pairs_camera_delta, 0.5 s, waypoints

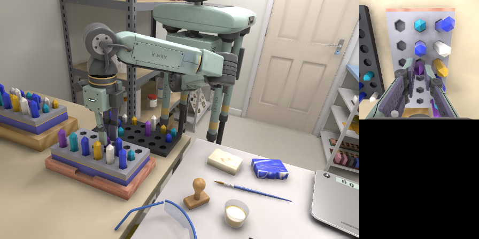R -193 44 646, -9 88 47, -38 41 -83, 16. Base. Camera 1370, 9 -88 -47

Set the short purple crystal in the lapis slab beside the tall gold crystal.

position x=-1 y=+7 z=+2 rotation rx=-0.3 ry=-0.6 rz=-0.3 grip=-5 | base forward=+0 left=+0 turn_left=+0.0
